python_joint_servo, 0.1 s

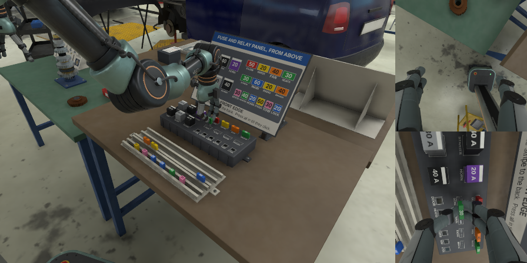R joints 17 26 71 23 -84 18, 515 -448 949, 9 -4 -100, 89 -44 10, 2, tips 0 -10 145, 12 9 146, -12 9 146. L joints 22 21 92 21 -114 91, 514 360 1084, 0 0 -100, 0 -100 0, 126, tips 0 75 145, 12 -74 147, -12 -74 147. Torso joints 931. Base. Camera -226 -625 1442, 78 23 -59, 29 -96 1
right.servo_j([0.290, 0.459, 1.238, 0.409, -1.463, 0.309])
right.gripper.move(0.002)
right.move_thumb(0.000, -0.010, 0.145)
right.move_index(0.012, 0.009, 0.146)
right.move_middle(-0.012, 0.009, 0.146)
left.servo_j([0.392, 0.369, 1.601, 0.375, -1.991, 1.583])
left.gripper.move(0.126)
left.move_thumb(0.000, 0.075, 0.145)
left.move_index(0.012, -0.074, 0.147)
left.move_middle(-0.012, -0.074, 0.147)
torso.move(0.931)
base.move(0.000, 0.000, 0.000)

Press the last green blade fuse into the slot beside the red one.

right.servo_j([0.293, 0.448, 1.223, 0.390, -1.448, 0.316])
right.gripper.move(0.000)
right.move_thumb(0.000, 0.019, 0.126)
right.move_index(0.012, -0.016, 0.133)
right.move_middle(-0.012, -0.016, 0.132)
